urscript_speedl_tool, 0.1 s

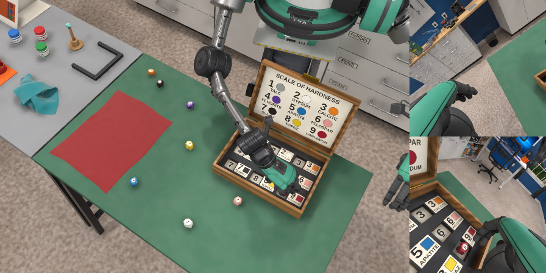R 225 1043 503, 0 100 -1, 91 0 -41, 46, tips 15 17 125, 23 77 125, 6 78 126, -10 40 66, -22 39 59. L 487 889 427, -1 100 -1, 49 1 87, 96, tips 15 12 123, 21 -106 124, 4 -106 125, -13 -107 122, -28 -104 102. Base. Camera 1122, 0 84 54, 100 0 0

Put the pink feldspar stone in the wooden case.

speedl(in_tool([-0.130, -0.167, 0.013, 0.01, -0.02, 0.30]), a=5) # right
rq_move(132) # right
set_thumb([0.000, 0.000, 0.000]) # right
set_index([0.000, 0.000, 0.000]) # right
set_middle([0.000, 0.000, 0.000]) # right
set_ring([0.000, 0.000, 0.000]) # right
set_little([0.000, 0.000, 0.000]) # right
speedl(in_tool([0.000, 0.000, 0.000, 0.00, 0.00, 0.00]), a=5) # left
rq_move(0) # left
set_thumb([0.000, 0.000, 0.000]) # left
set_index([0.000, 0.000, 0.000]) # left
set_middle([0.000, 0.000, 0.000]) # left
set_ring([0.000, 0.000, 0.000]) # left
set_little([0.000, 0.000, 0.000]) # left
set_base([0.000, 0.000, 0.00])
